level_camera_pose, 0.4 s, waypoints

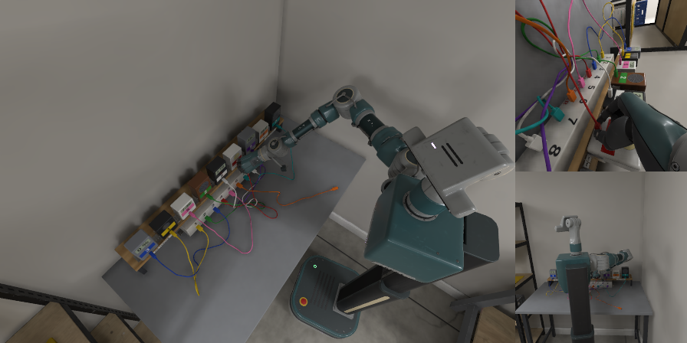R -76 999 688, -54 70 47, -65 1 -76, 0, tips 12 36 124, 17 56 126, 7 45 63, -10 43 56, -22 42 51. Base. Camera 1119, 0 83 55, 100 0 0
R481750422446570547435501424000t500500500i500500500m500500500r500500500l500500500 B500500500

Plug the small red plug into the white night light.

R481750422446570547436502423000t500499500i499501500r500499500l501499501
